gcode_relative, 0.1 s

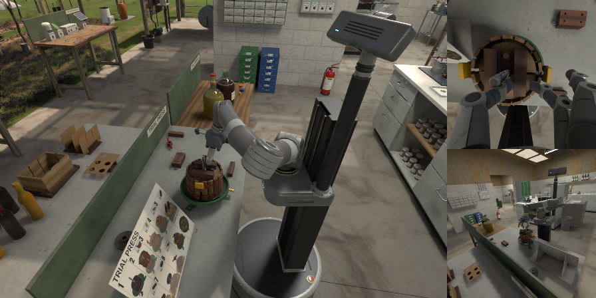R 408 -91 992, 23 -4 -97, -17 -99 0, 32, tips 0 -29 176, 30 95 176, 0 26 178, -30 95 176. Base. Camera 370 878 1790, -2 -79 -61, -100 2 1

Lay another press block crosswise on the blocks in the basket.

G91 G1 X1.9 Y-18.4 Z1.9 A-0.6 B-1.3 C0.0 S34.9
M100 (thumb) 0.0 -1.1 0.1
M100 (index) 0.0 2.9 -1.9
M100 (ring) 0.0 6.0 -3.0
